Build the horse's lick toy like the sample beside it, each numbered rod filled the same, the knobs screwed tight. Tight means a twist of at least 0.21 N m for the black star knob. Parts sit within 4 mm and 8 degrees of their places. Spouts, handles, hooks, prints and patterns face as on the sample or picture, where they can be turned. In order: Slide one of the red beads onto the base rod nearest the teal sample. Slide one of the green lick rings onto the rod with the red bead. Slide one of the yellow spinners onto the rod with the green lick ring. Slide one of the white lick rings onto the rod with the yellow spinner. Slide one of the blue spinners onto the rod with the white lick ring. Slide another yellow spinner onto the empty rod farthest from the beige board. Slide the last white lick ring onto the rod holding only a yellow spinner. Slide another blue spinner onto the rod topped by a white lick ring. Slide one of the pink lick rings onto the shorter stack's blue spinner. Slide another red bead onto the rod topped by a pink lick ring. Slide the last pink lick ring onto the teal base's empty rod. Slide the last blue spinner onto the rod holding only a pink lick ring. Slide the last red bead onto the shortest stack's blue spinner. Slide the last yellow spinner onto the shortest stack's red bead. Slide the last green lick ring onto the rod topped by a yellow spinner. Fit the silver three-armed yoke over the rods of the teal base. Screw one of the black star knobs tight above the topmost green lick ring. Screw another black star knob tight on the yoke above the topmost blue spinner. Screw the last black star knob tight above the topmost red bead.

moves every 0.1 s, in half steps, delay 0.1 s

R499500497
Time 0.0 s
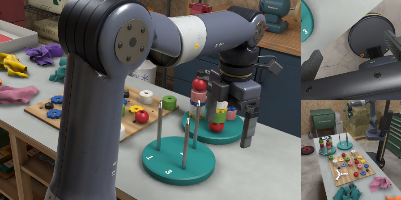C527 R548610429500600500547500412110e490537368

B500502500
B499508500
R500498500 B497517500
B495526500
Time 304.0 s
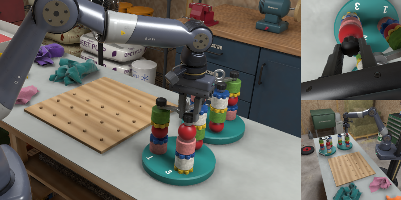C527 R534631480500600500416500555029e453553463

R498498495500582500500
R497498497500538500500
hold
hold
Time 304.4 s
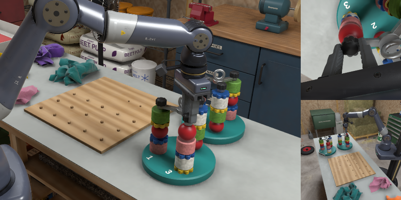C527 R534631480500600500460500592029e453553463

R497498497500500500514
hold
hold
hold
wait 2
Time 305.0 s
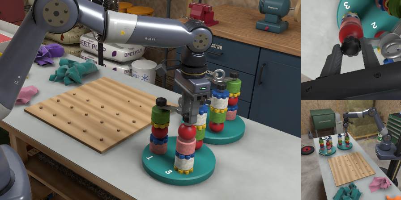C527 R534631480500600500461500592042e453553462

R498500499500490500500
R498500499500452500500
R498498499500414500500
R498498499500398500500
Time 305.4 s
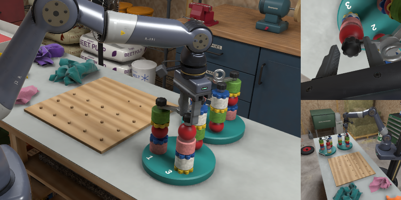C527 R534631480500600500447500585043e453553463

R498498499500396500500
R499500497500394500500
R499500497500394500500
R498498499500394500500
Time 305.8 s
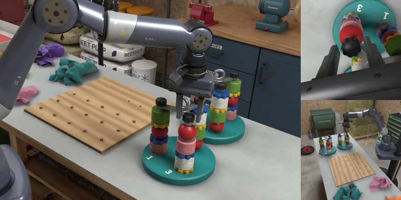C527 R534631480500600500403500523043e453553463

R498498499500396500500
R498498499500396500500
R498498499500396500500
R498498499500396500500
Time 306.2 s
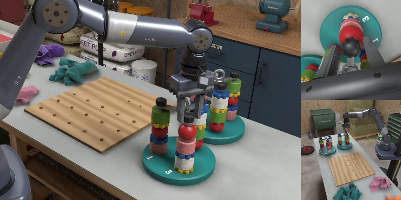C527 R534631480500600500416500446043e453553463

R498498499500396500500
R498500499500396500500
R498500499500394500500
R499498497500396500500
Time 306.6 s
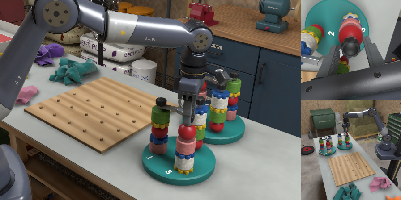C527 R534631480500600500479500402043e453553463

R499498497500406500460
R498498499500444500460
R498498499500484500460
R498498499500502500466
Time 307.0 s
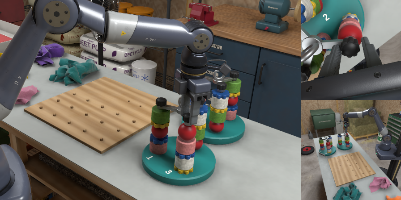C527 R534631480500600500541500409033e453553463

R499498497500516500500
R499498497498548499500
R499498497498578499500
R499498497500590500500
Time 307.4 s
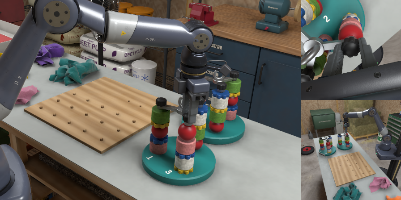C527 R534631480500600500526500403029e453553463

R499498497500594500500
R499498497500592500500
R499498497500592500500
R499498497500592500500
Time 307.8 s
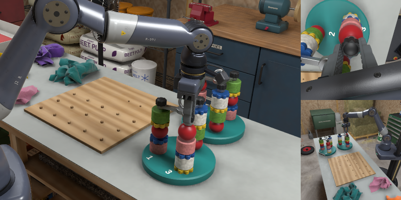C527 R534631480500600500458500409029e453553463

R499500497500594500500
R499500497500594500500
R499500497500590500500
R499498497500572500500
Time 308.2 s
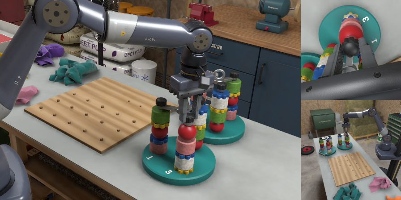C527 R534631480500600500409500458029e453553463

R499498497500558500500
R499498497500554500500
R499498497500554500500
R499498497500552500500
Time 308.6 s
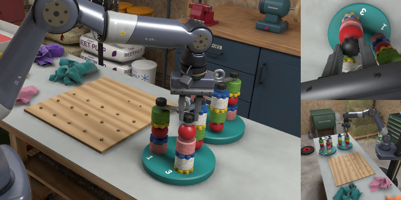C527 R534631480500600500400500506029e453553463

R499498497500552500500
R499498497500552500500
R498498499500494500500
hold
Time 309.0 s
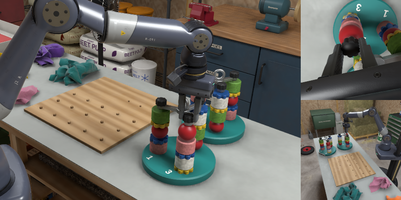C527 R534631480500600500409500542029e453553463

hold
hold
hold
R498498499500504500500
R498498499500512500500
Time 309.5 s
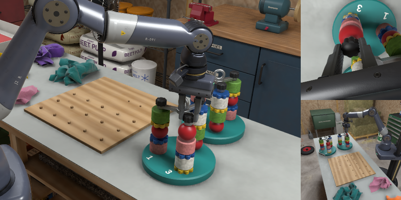C527 R534631480500600500405500532029e453553463

hold
hold
R498498499500504500500
hold
R498498499500504500517
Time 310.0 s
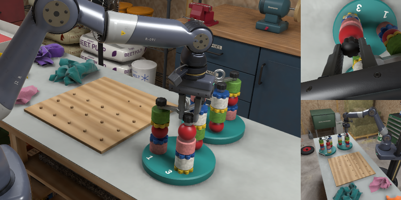C527 R534631480500600500407500536029e453553463

hold
hold
hold
R499496497
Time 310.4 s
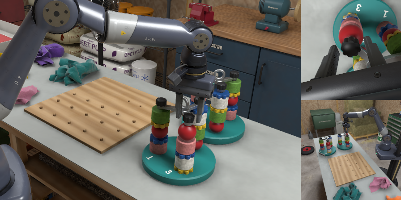C527 R534631480500600500407500537046e453553463

R499482497
R498462495
R497440481501504498500
R495428461500508500500
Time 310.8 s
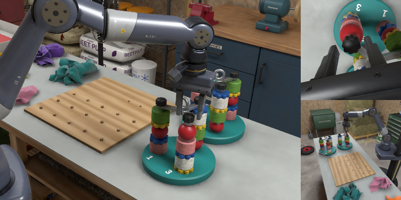C527 R534628480500600500407500538046e452553462

R493440434500514500500
R492464410500518500500
R491478397500522500500
R491486397500522500500
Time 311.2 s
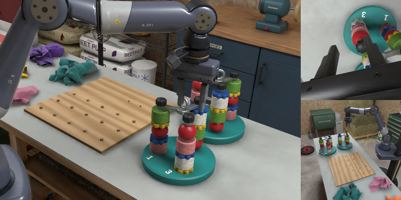C527 R533615466500600500411500546046e449550457

R492490401500520500500
R493492413500518500500
R494494437500514500500
R495496461498508499500
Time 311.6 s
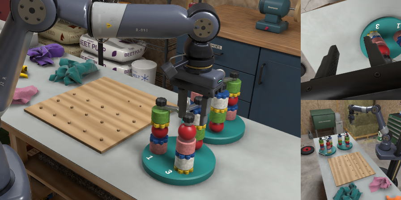C527 R532613445500600501420500560046e447548449

R496496483
R498498495
hold
hold
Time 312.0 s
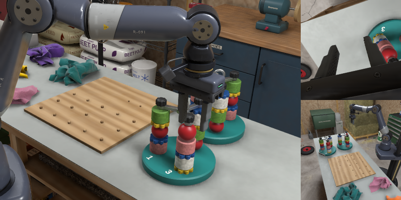C527 R532613440500600500422500562046e447548447

hold
hold
R500500500
hold
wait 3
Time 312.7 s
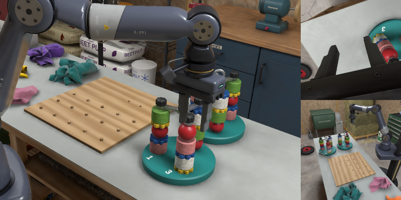C527 R532613440500600500422500562046e447548447

hold
hold
hold
hold
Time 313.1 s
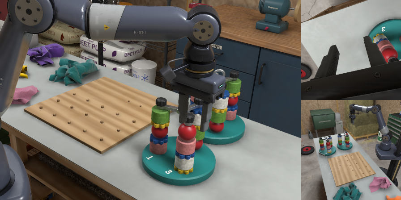C527 R532613440500600500422500562046e447548447

hold
hold
hold
hold
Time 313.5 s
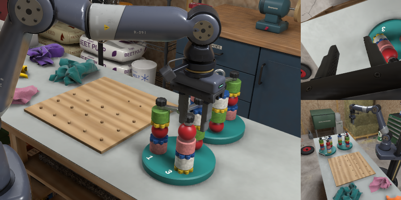C527 R532613440500600500422500562046e447548447

done
